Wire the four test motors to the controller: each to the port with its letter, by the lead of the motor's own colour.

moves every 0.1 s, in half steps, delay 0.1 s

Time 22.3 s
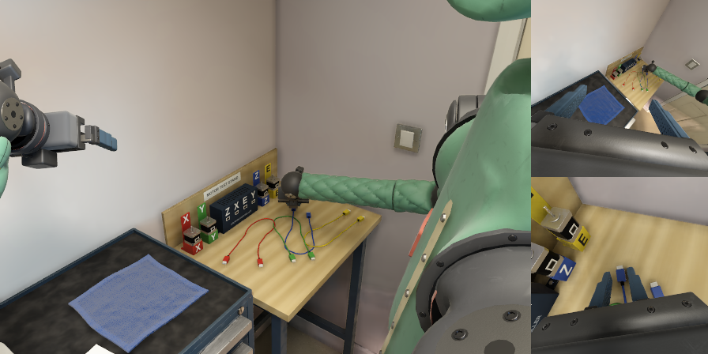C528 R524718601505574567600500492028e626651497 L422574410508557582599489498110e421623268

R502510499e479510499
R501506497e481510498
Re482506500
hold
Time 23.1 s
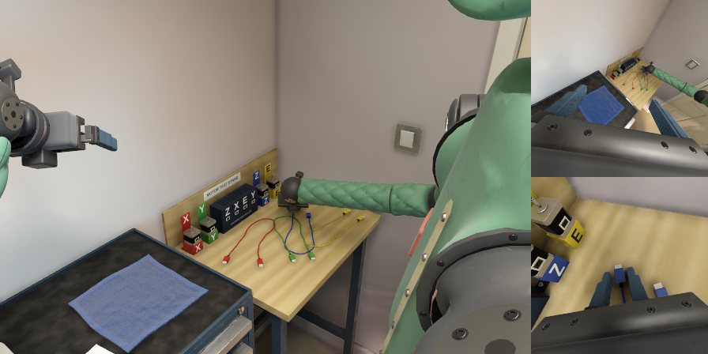C528 R524722602506574567600500491028e624653496 L422574410508557582599489498110e421623268

R501496497
hold
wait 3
R501492497
R501484497500498500500
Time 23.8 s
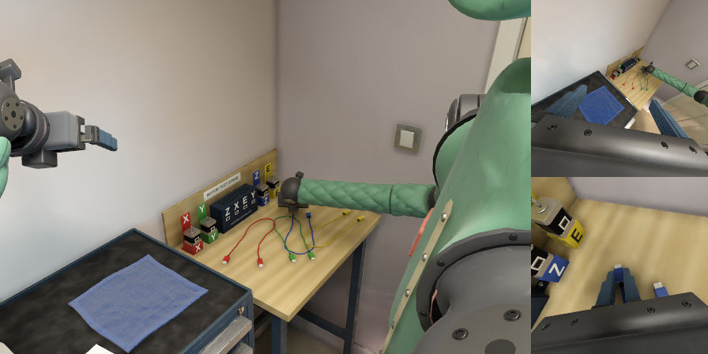C528 R524722602506574567600500491015e624653496 L422573410508557582599489498110e421623268

R497468495497494499500
R495454489496490500500
R489436486496482500500e517464525
R484426481493476499500
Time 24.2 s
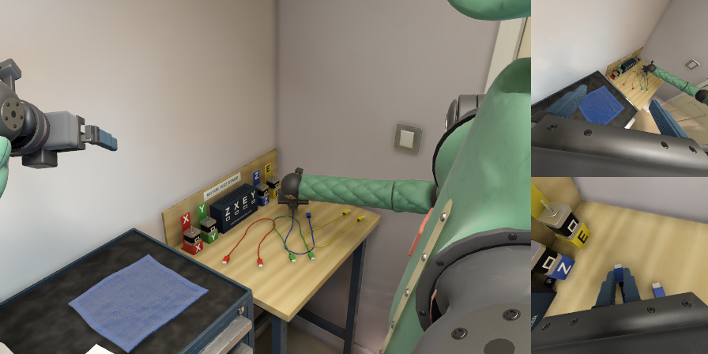C528 R523717601504575566600499495015e626650498 L422573410508557582599489498110e421623268

R475430472493472499500
R464442462493470499500
R450456449493468499500
R439468439496468500500e490480516
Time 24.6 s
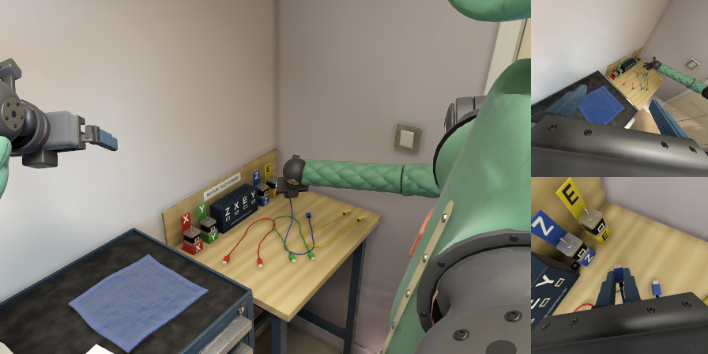C528 R516702594490578561598499518015e634638504 L423573410508557582599489498110e421624268

R430482430496468502500
R428488426498466501500
R427498424499466503500
R429502428499468503500
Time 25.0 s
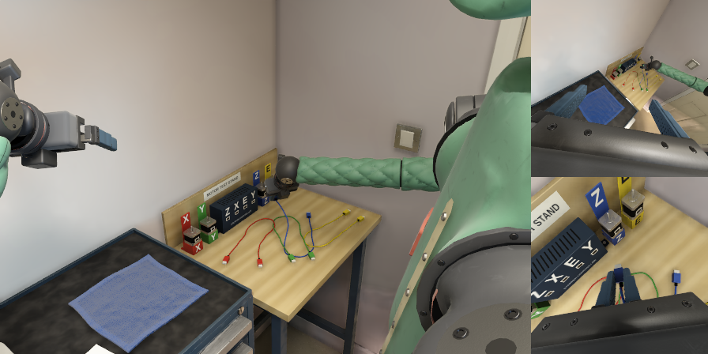C528 R503700581477580556592499538015e633637505 L422574410508557582599489498110e421623268

R429510428500468504500
R428514426502468504500e465520501
R433518435504468505500
R435520449504468505500
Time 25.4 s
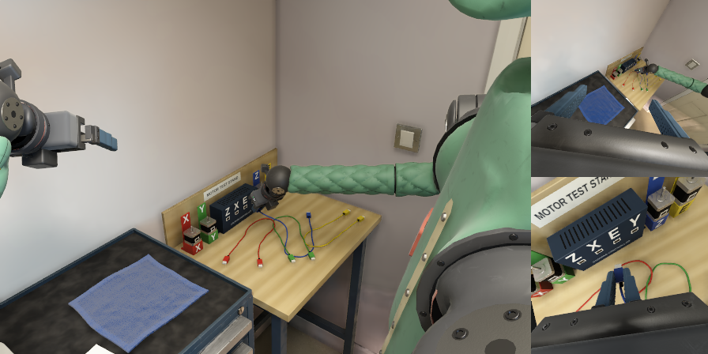C528 R487702566463579549581501559015e628639505 L422574410508557582599489498110e421623268

R441524471505468506500
R451524491507472505500
R463518507506478504500
R473512513504486503500
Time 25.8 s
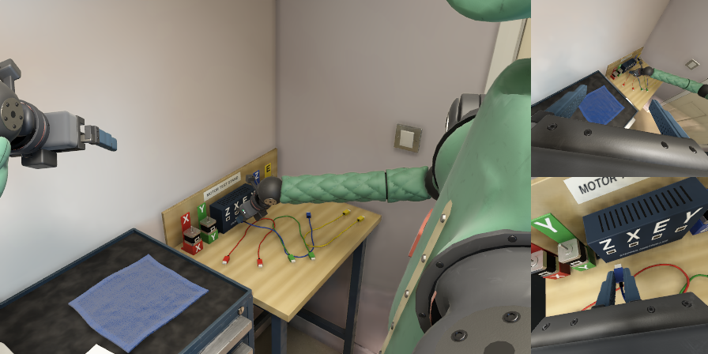C528 R474708560450575543565500576015e623642505 L422574410508557582599489498110e421623269

R484504512502492504500
R493500504501496502500
R500498500
hold
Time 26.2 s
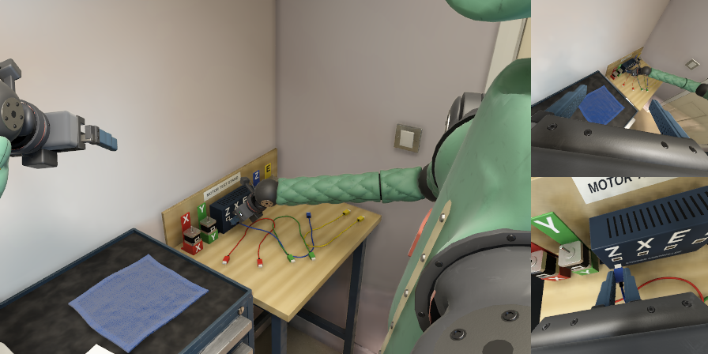C528 R470711562446574540560500580015e619642506 L422574410508557582599489498110e421623268

hold
hold
R498496501
R495496503
R493496504
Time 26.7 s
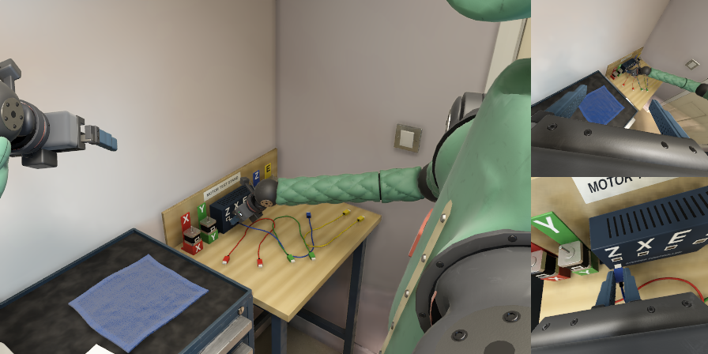C528 R469711563446574540559500580015e618643506 L422573410508557582599489498110e421623268

R492496506
R492496506501500502500
R492496506504502503500
R491498504504502503500
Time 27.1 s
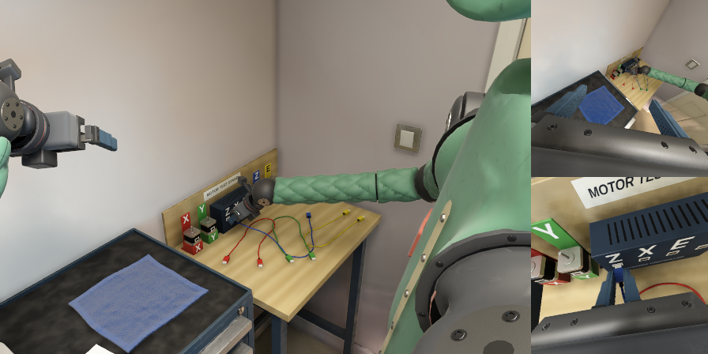C528 R467711564445573540559500580015e617644506 L422573410508557582599489498110e421623269

R490498507502500504500
hold
hold
hold
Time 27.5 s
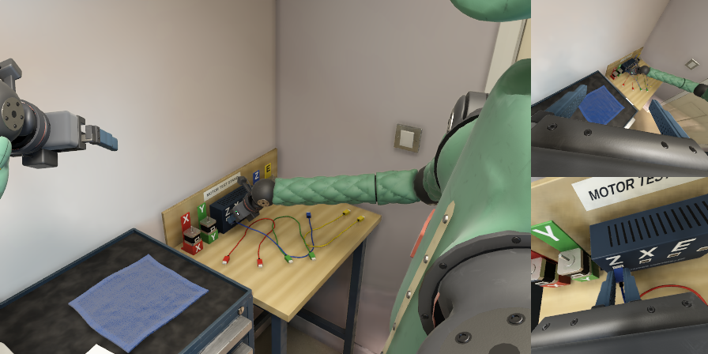C528 R467711565445573541560500580015e616644505 L423573410508557582599489498110e421623269

hold
hold
R496496502
hold
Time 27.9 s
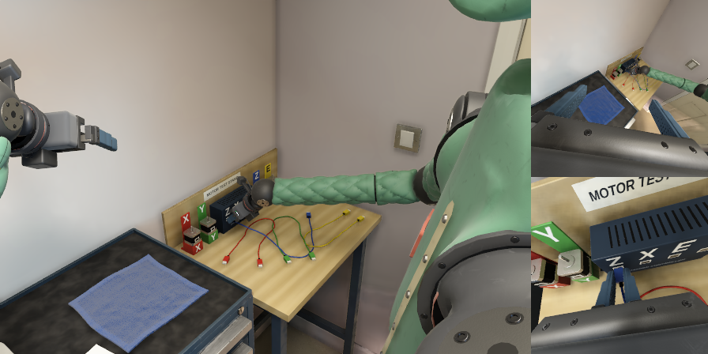C528 R466711565445572541560500580015e616645505 L422574410508557582599489498110e421623269

hold
hold
R495496503
R492496506
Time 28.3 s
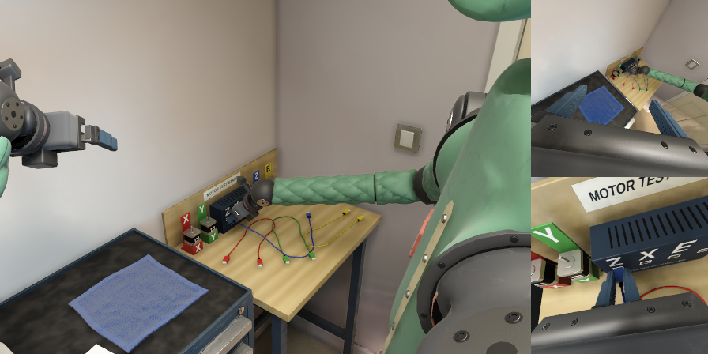C528 R466711565445572541560500580015e616644505 L422573410508557582599489498110e421623269

R488496508504500503500
R488496508
hold
R489496510
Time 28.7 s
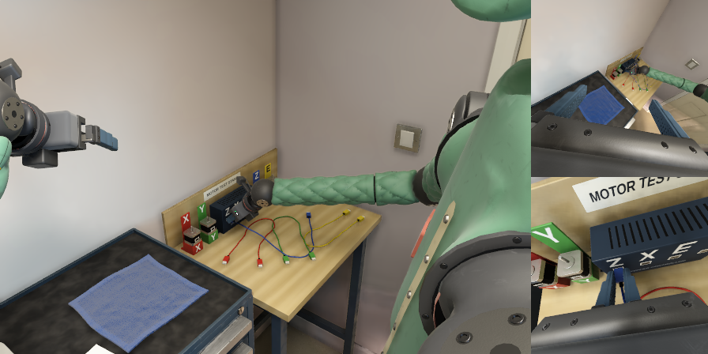C528 R466711565445572541560500580015e615645505 L423573410508556582599489498110e421623269

hold
hold
hold
R492496506
R495496503500500500500
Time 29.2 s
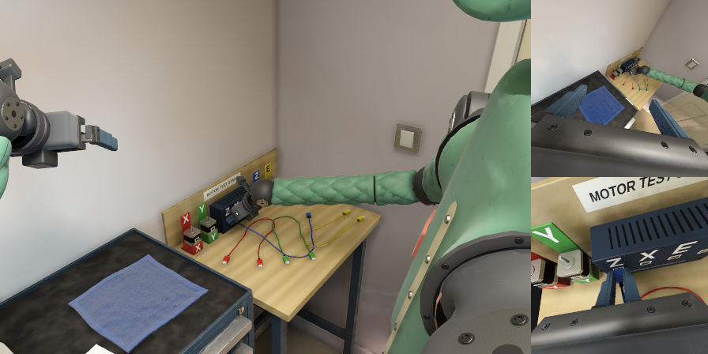C528 R466711565445572541560500580015e615645505 L423573410508557582599489498110e421624269

R498496501
R501496497497500499500
R501496497
R501496497
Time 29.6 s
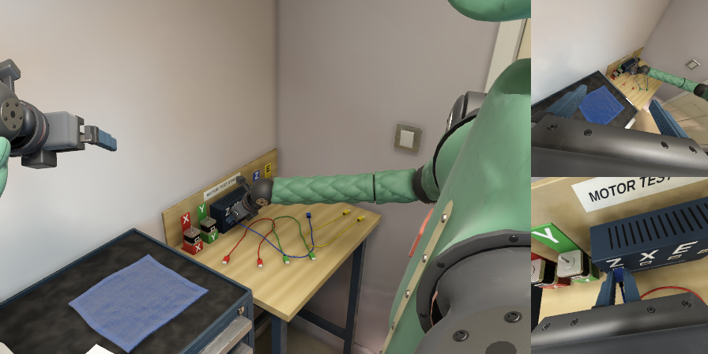C528 R466711565445573540560500580015e615644506 L422574410508557582599489498110e421623269

hold
hold
R501496497500500500514
hold
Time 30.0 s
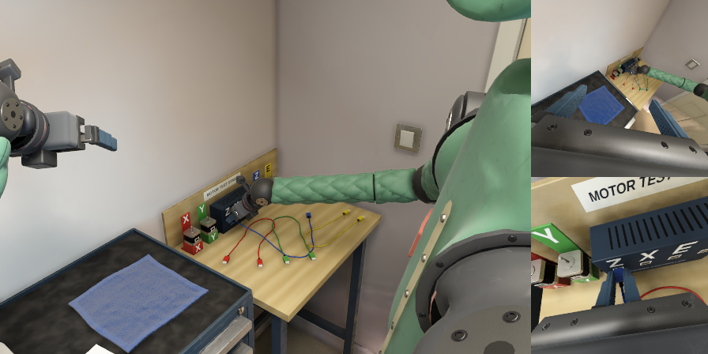C528 R466711565445573540559500580015e615644506 L422573410508557582599489498110e421623268

hold
hold
hold
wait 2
R505490496
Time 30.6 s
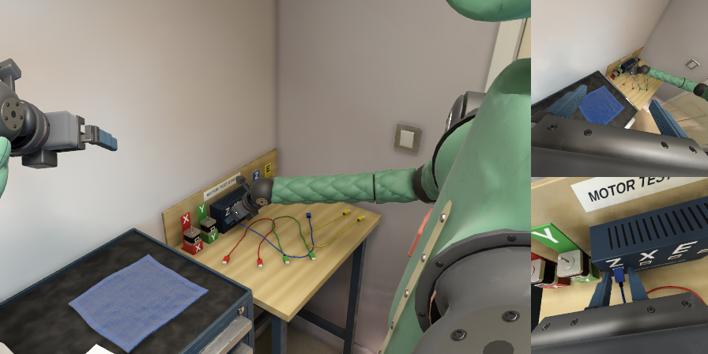C528 R466711565445573540560500580029e615644506 L422573410508557582599489498110e421623268

R507484492500502500500
R516472488500506500500
R527464482499508498500
R543456479496512497500
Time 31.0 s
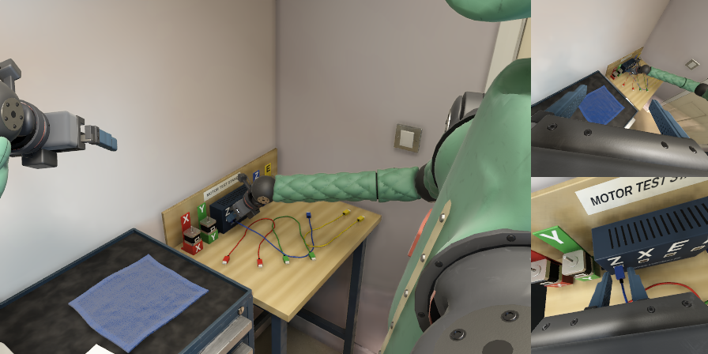C528 R468707564447574542562500579029e617643506 L422574410508557582599489498110e421623268

R557448484495518498500
R570448497496522495500
R578450513496522495500e539460512
R586450529496524495500e543450515
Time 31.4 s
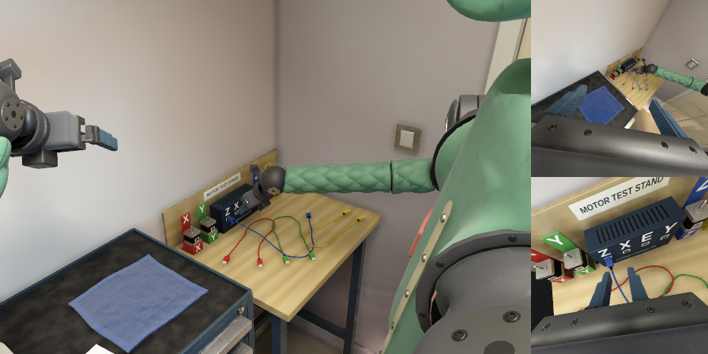C528 R481697562454576546572501570029e627637507 L423573410508556582599489498110e421623268

R588452539496524497500
R590452543496524497500
R588452539496524497500
R585452538498524496500
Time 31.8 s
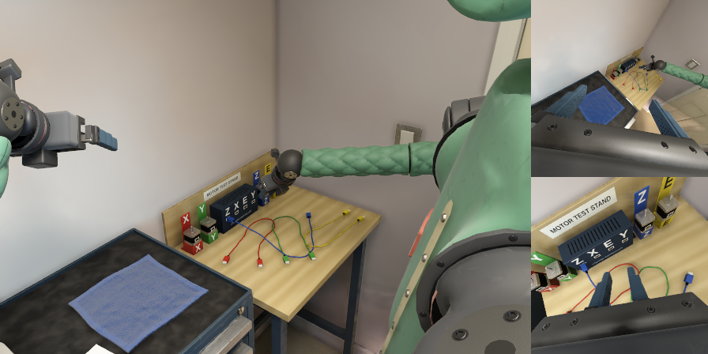C528 R499688570464579550583502556029e639625509 L422573410508557582599489498110e421624269

R583454537499524498500
R575458535501522497500
R562466527501518497500
R545474520502514499500
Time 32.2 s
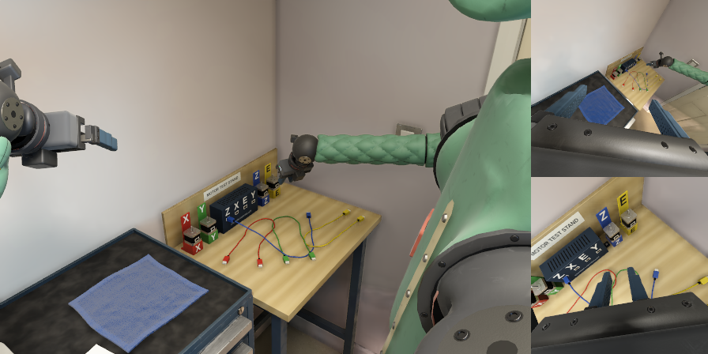C528 R515679578474579555591501542029e648620507 L423573410508556582599489498110e421624268

R528482513500510500500
R513490505
hold
hold
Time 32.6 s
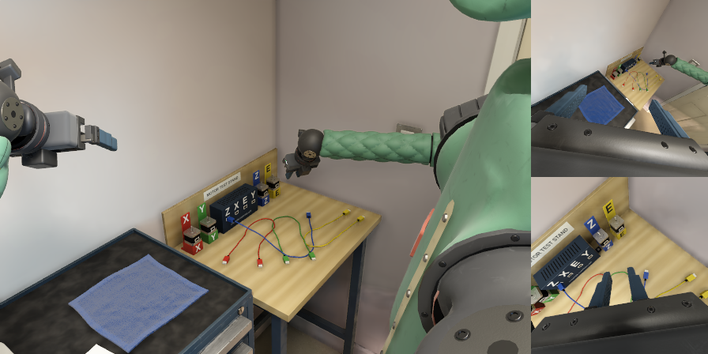C528 R521676581477580556593501537029e651620505 L422573410508557582599489498110e421624268

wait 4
R502496495
hold
hold
R501494497
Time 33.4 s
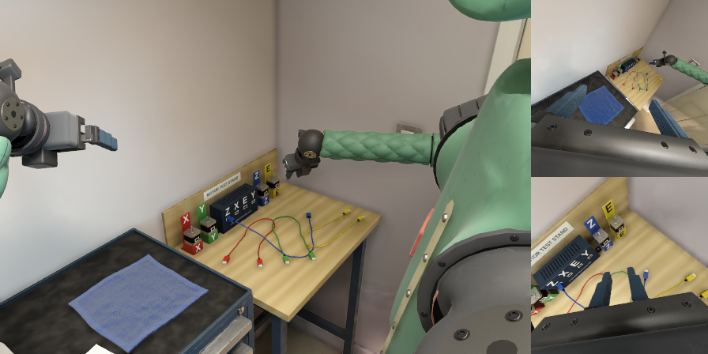C528 R521676581477580556593501537029e652620505 L422573410508557582599489498110e421624268

R501496497
R506506499502504499500e488496508
R513518500502510499500
R525536501500516500500
R535556503502524499500
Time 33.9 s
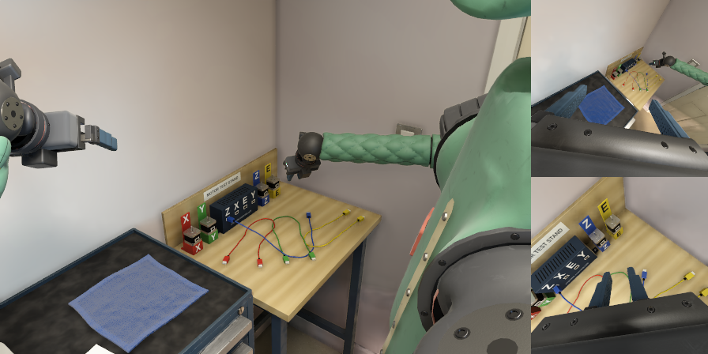C528 R522680581480579558595500532029e651621505 L422573410508557582599489498110e421623268

R545570505504530500500e484552481
R547576506505532502500e481558476
R545572505507532501500e481560474
R539564503507528501500
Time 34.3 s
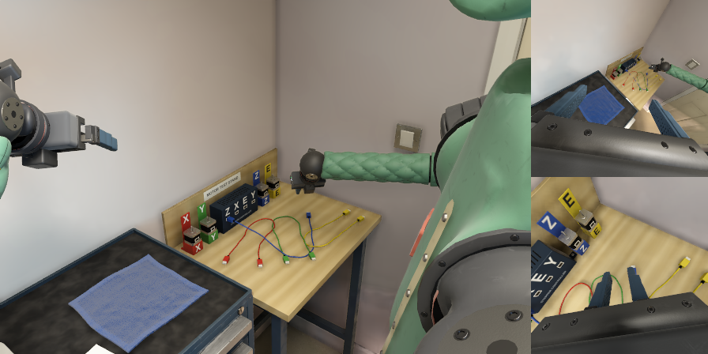C528 R533697583495577563600500508029e650634498 L422573410508557582599489498110e421623268

R528544502504520500500
R520526499503512501500
R510510497
hold
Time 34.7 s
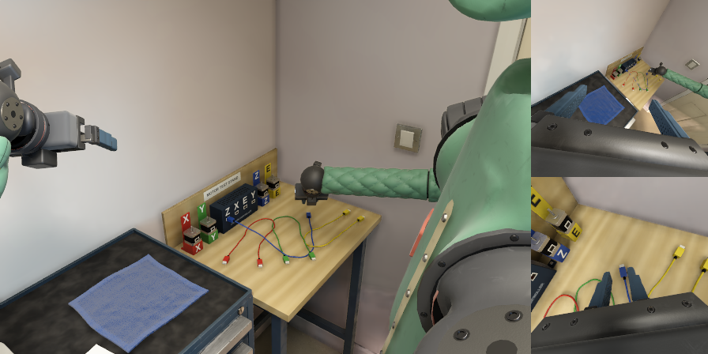C528 R537705584501576565600500498029e649640494 L422573410508557582599489498110e421624268

hold
hold
R502496499
hold
R502496499
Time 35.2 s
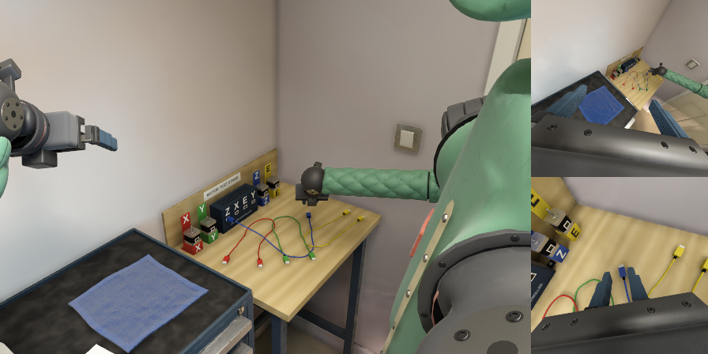C528 R537705584501576565600500498029e649640494 L422573410508557582599489498110e421624268

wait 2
R503504501
R503514505
R501532511
R502546513500498500500e472518502
